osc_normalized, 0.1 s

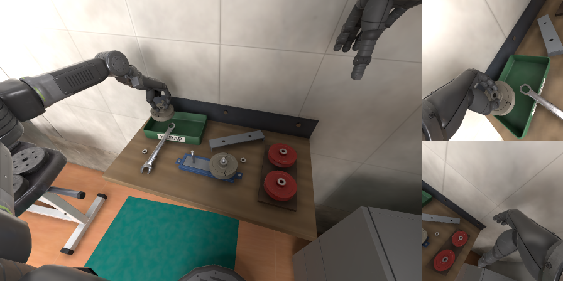R 473 -160 1264, 0 0 -100, 100 0 0, 96, tips 15 -12 123, 21 106 124, 4 106 125, -13 107 122, -28 104 102. L 593 334 985, 0 0 -100, -84 55 0, 19, tips 16 -30 124, 24 -65 125, 6 -65 125, -11 -43 56, -22 -42 51. Base. Head 14 46. Camera 83 -1 1411, 66 18 -73, 24 -97 -2

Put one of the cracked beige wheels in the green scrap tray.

[0.000, 0.000, 0.000, 0.000, 0.000, 0.000, -1.00, 0.000, 0.000, 0.000, 0.000, 0.000, 0.000, 0.000, 0.000, 0.000, 0.000, 0.000, 0.000, 0.000, 0.000, 0.000, -0.003, -0.001, -0.068, 0.003, -0.008, 0.007, 0.90, 0.000, 0.000, 0.000, 0.000, 0.000, 0.000, 0.000, 0.000, 0.000, 0.000, 0.000, 0.000, 0.000, 0.000, 0.000, 0.000, 0.000, 0.000, 0.000, 0.000]
